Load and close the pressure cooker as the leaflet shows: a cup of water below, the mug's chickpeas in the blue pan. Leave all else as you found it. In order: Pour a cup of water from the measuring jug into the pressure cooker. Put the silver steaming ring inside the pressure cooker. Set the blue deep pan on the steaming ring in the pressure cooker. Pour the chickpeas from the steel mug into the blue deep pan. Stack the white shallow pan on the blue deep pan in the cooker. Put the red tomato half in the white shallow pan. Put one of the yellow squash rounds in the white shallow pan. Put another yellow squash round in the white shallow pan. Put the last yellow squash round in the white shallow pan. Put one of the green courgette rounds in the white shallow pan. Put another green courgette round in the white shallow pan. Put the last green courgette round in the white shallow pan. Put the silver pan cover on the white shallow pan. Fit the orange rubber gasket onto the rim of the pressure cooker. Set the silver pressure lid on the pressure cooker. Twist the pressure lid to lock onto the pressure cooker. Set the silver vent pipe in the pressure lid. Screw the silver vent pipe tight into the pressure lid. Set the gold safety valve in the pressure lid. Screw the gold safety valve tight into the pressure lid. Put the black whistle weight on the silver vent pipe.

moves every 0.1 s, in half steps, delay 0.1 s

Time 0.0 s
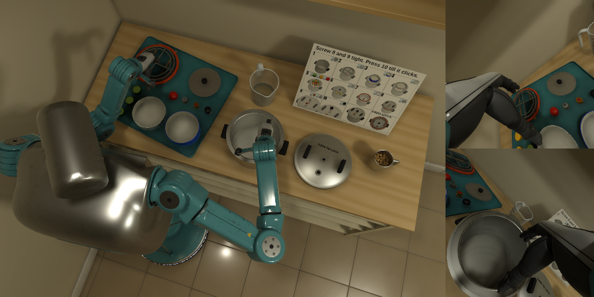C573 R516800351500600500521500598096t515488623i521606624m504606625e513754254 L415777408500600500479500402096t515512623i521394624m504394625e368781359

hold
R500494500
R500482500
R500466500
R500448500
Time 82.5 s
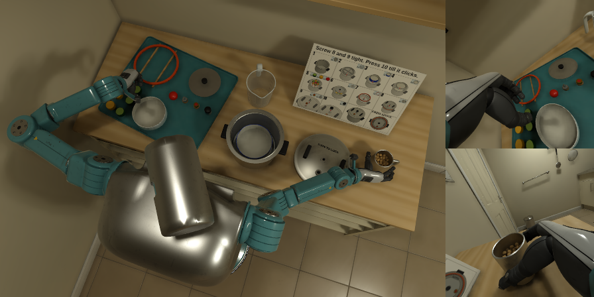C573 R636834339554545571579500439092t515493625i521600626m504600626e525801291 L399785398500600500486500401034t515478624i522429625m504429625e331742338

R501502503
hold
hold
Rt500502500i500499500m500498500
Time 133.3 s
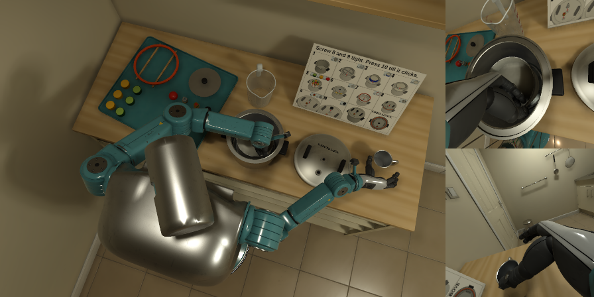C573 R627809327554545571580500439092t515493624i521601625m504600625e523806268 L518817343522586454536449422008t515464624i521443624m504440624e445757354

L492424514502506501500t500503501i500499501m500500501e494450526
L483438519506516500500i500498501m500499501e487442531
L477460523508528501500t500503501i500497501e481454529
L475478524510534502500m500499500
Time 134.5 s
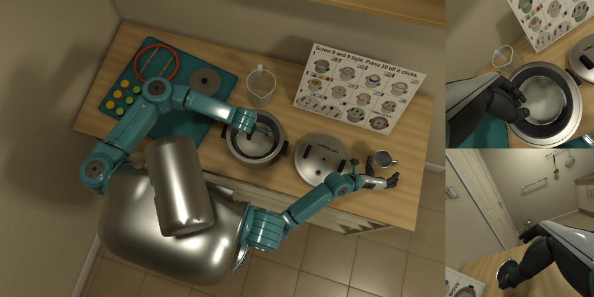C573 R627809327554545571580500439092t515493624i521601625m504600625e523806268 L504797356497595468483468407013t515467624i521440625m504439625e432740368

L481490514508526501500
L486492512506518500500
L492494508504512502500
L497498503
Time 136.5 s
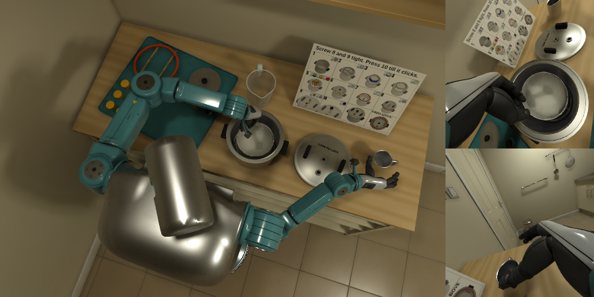C573 R627809327554545571580500439092t515493624i521601625m504600625e523806268 L502796363473595483424469443016t515469624i521438625m504437625e424738372

L506504507497538503500
L504504506497538503500
L504502506498538504500
L504502506498538504500
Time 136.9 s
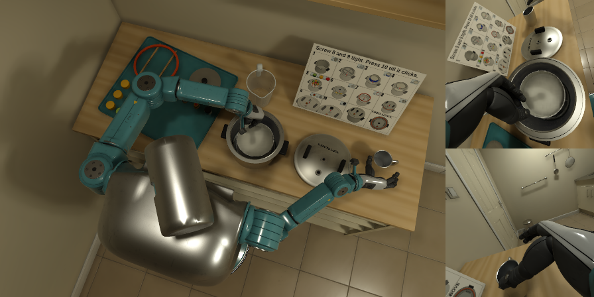C573 R627809327554545571580500439092t515493624i521601625m504600625e523806268 L502797364468594489413466464016t515469624i521438625m504437625e424739372

L504502506497538503500
L504504506497538501500
L504504506499538502500
L503504503500538504500e513496495
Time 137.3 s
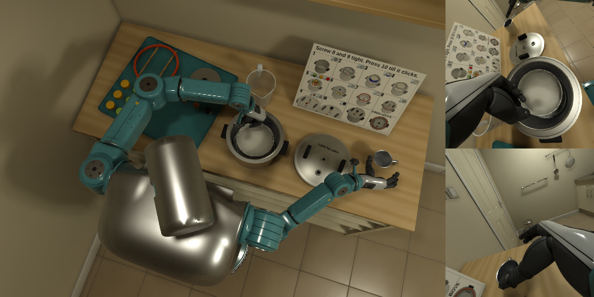C573 R627809327554545571580500439092t515493624i521601625m504600625e523806268 L503797366464593497407464490016t515469624i521438625m504437625e426740371

L503504503500538504500
L504506506501538503500
L502506505501536503500
L502506505503538503500
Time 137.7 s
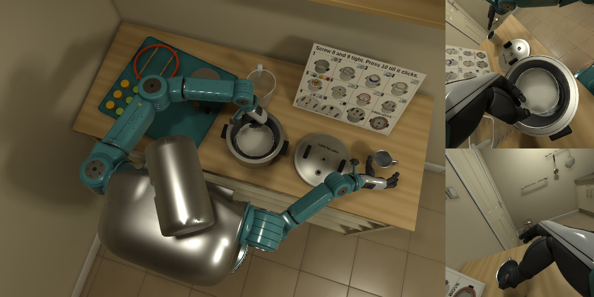C573 R627809327554545571580500439092t515493624i521601625m504600625e523806268 L504798367463592507409462516016t515469624i521438625m504437625e429740370

L503506503503538503500
L502508505501534503500
L501504503502522501500
hold
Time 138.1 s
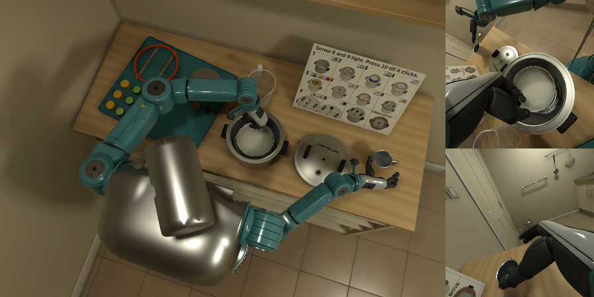C573 R627809327554545571580500439092t515493624i521601625m504600625e523806268 L504800368464592519417460539016t515469624i521438625m504437625e432741368

L500500500500502500500
hold
hold
L501502503502514501500
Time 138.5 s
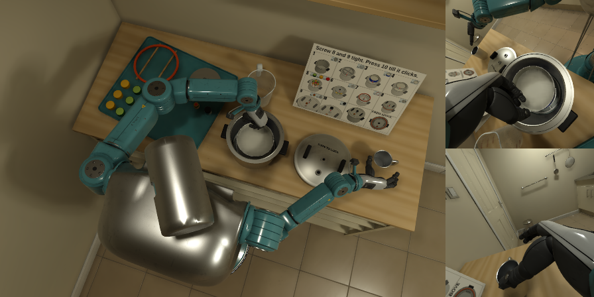C573 R627809327554545571580500439092t515493624i521601625m504600625e523806268 L504800368464592519417460539016t515469624i521438625m504437625e432741368

L502506505503530503500
L502508505503538503500
L503508503501538503500
L502506505501538503500
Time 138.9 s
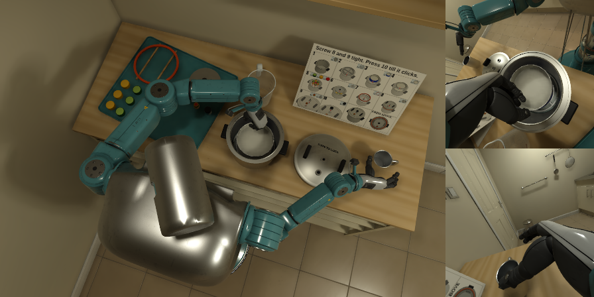C573 R627809327554545571580500439092t515493624i521601625m504600625e523806268 L505801370468591528428458555016t515469624i521438625m504437625e434742367

L500506504503538503500
L500506504503538503500e515494491
L502506505503538503500
L502506505503538503500
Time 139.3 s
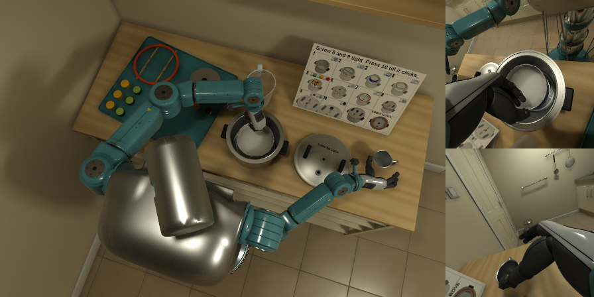C573 R627809327554545571580500439092t515493624i521601625m504600625e523806268 L505802371475590537447455572016t515469624i521438625m504437625e437742365

L500510506501536503500
L501518507501534503500
L501528509501530503500
L498544510502518501500
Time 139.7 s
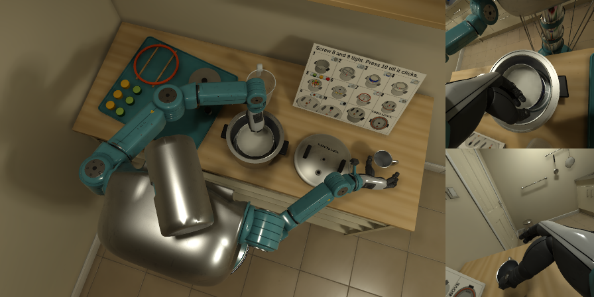C573 R627809327554545571580500439092t515493624i521601625m504600625e523806268 L506806373485589544470454583016t515469624i521438625m504437625e441743362

L496556509
L497556507
L500548506
L498538504
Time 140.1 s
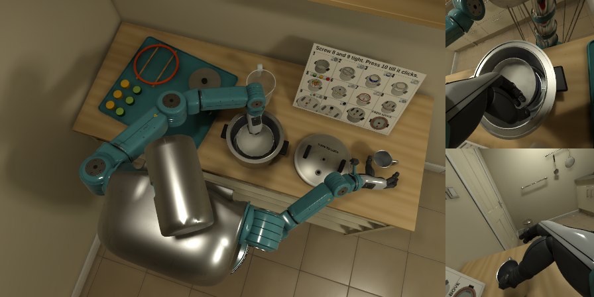C573 R627809327554545571580500439092t515493624i521601625m504600625e523806268 L505816375486588544472453584016t515469624i521438625m504437625e442748360

L499528502
L500520500
L500514500
L500508500
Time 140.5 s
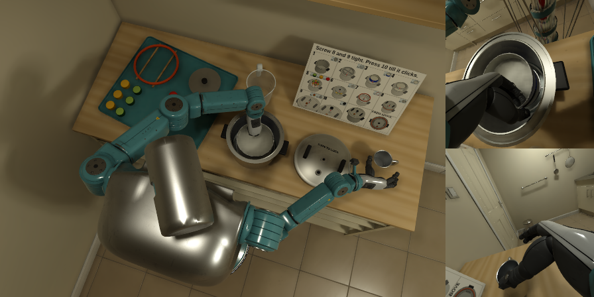C573 R627809327554545571580500439092t515493624i521601625m504600625e523806268 L505822375486588545472453584016t515469624i521438625m504437625e443752358

hold
hold
hold
hold
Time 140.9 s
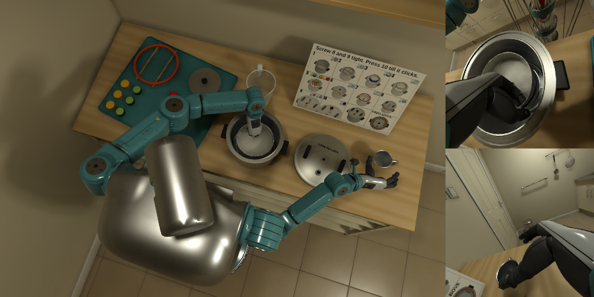C573 R627809327554545571580500439092t515493624i521601625m504600625e523806268 L505822375486588545472453584016t515469624i521438625m504437625e443752358

Lt500495500i500505500m500505500
hold
Lt500495500i500505500m500505500
Lt500495500i500504500m500499500
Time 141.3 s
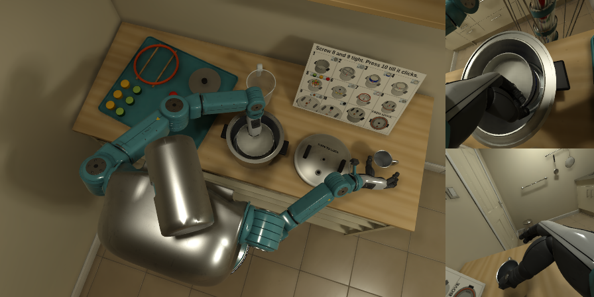C573 R627809327554545571580500439092t515493624i521601625m504600625e523806268 L505822375486588545472453584009t515465624i521441626m504441626e443752358

Lt500495500i500499500
Lt500497500i500499500
Lt501497498i500505498m500504499
Lt501493497i500509497m500506498
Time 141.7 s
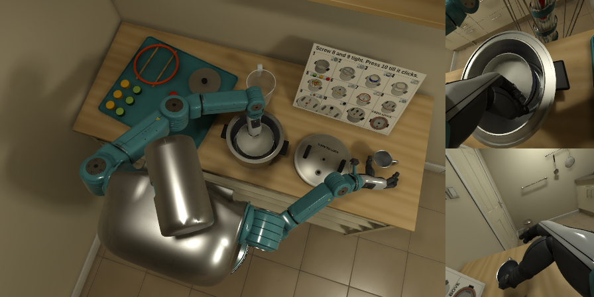C573 R627809327554545571580500439092t515493624i521601625m504600625e523806268 L505822375486588545472453584007t515462625i521441626m504439626e443752358

Lt501490496i499511497m500506498
Li499508497
hold
Lt501489496
